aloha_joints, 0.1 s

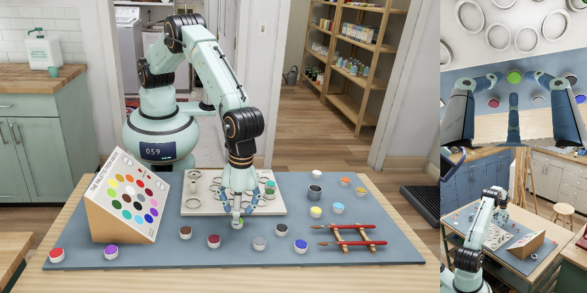R joints -25 48 68 -4 56 -22, 559 267 57, 1 0 -100, 65 76 1, 44, tips 0 -29 146, 26 15 146, -26 15 147. Torso joints 285. Base. Camera 1221 167 591, -89 7 -45, 6 100 3
[-0.438, 0.843, 1.195, -0.067, 0.982, -0.388, 0.31, 0.000, -0.029, 0.146, 0.026, 0.015, 0.146, -0.026, 0.015, 0.147, 0.285, 0.000, 0.000, 0.000]

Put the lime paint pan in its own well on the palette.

[-0.438, 0.848, 1.195, -0.068, 0.976, -0.387, 0.31, 0.000, -0.030, 0.146, 0.026, 0.015, 0.146, -0.026, 0.015, 0.147, 0.285, 0.000, 0.000, 0.000]
